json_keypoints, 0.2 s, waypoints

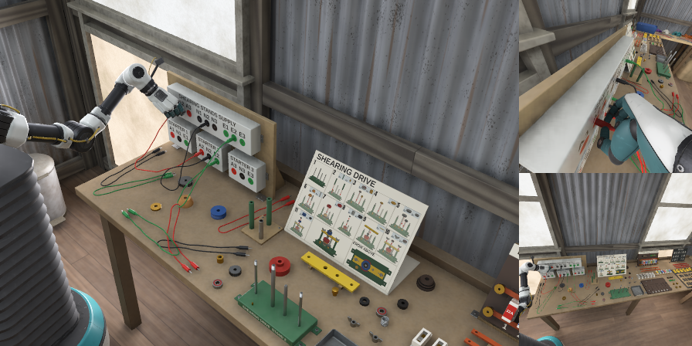R 645 -348 225, 46 -2 -89, -15 -99 -5, 0, tips 18 36 105, 18 57 108, 7 45 62, -10 43 56, -22 41 51. Base. Camera -726 -1572 1271, 68 43 -59, 53 -85 0
{"arm": {"points": [590.3, -345.8, 331.7, 646.5, -338.4, 225.5, 643.5, -358.2, 224.4], "thumb": [17.9, 36.3, 105.4], "index": [18.3, 57.5, 108.5], "middle": [6.6, 44.8, 62.5], "ring": [-9.8, 42.7, 55.9], "little": [-21.8, 41.5, 51.1]}, "base": [0.0, 0.0, 0.000]}

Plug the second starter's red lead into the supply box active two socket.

{"arm": {"points": [588.8, -344.3, 331.8, 644.7, -336.6, 225.4, 641.9, -356.4, 224.4], "thumb": [17.9, 35.3, 105.4], "index": [18.3, 58.5, 108.5], "middle": [6.6, 44.8, 62.4], "ring": [-9.9, 42.8, 55.5], "little": [-21.4, 41.5, 51.2]}, "base": [-0.1, 0.0, 0.000]}
